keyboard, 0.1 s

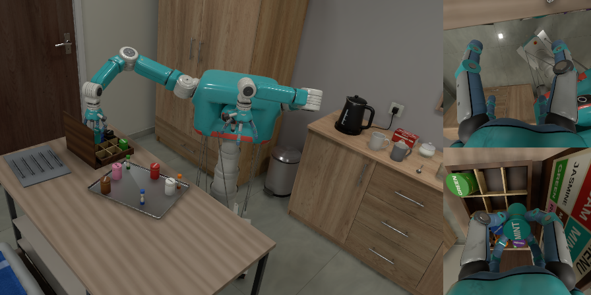R -502 928 1575, 0 100 0, -100 0 -2, 38, tips 0 -26 123, 25 0 123, 0 25 123, -26 0 123. L 165 763 1392, 0 100 0, -99 0 10, 126, tips 0 73 123, 73 0 123, 0 -73 123, -73 0 123. Base. Camera 1071, 6 51 86, 99 -12 0

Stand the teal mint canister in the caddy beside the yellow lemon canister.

R> x15
